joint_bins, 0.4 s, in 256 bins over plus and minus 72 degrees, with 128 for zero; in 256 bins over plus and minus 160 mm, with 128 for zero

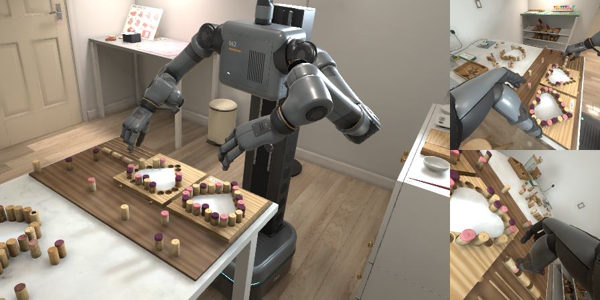R joints 10 48 -41 128 6 -71 38, 509 -170 97, 16 -20 -97, 95 31 9, 21, tips 16 21 123, 26 72 125, 6 44 74, -13 40 66. L joints 21 60 8 101 99 -97 2, 512 329 281, -36 -36 -86, -82 57 10, 96, tips 17 13 122, 29 -106 123, 6 -107 125, -18 -107 121. Torso joints 630. Base. Camera 1107 771 675, -67 -58 -47, -68 74 6

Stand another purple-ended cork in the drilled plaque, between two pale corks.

130 142 144 112 155 146 112 55 128 128 128 128 128 128 128 128 128 128 128 128 128 128 128 128 128 128 128 255 128 128 128 128 128 128 128 128 128 128 128 128 128 128 128 128
